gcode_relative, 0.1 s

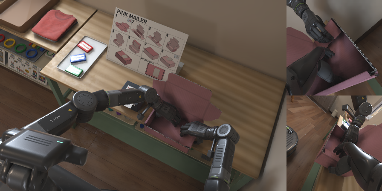R 533 -227 780, 1 13 -99, 7 99 13, 55, tips 15 18 124, 21 89 126, 4 88 125, -13 79 122, -28 78 109. L 581 -84 757, 18 -1 -98, 0 100 -1, 84, tips 15 2 124, 21 -97 126, 4 -96 126, -12 -97 121, -27 -96 107. Base. Camera -8 -250 1924, 48 24 -84, 47 -88 1

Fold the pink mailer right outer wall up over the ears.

T1 G91 G1 X0.0 Y-1.2 Z-3.6 A-1.9 B0.1 C0.0 S50.3
T1 M100 (thumb) 0.0 -1.6 -0.4
T1 M100 (index) -0.3 -2.4 0.0
T1 M100 (middle) 0.1 -1.8 0.0
T1 M100 (ring) 0.0 -1.7 -0.4
T1 M100 (little) 0.0 5.6 -0.1
T2 G91 G1 X0.0 Y0.0 Z0.0 A0.0 B0.0 C0.0 S81.9
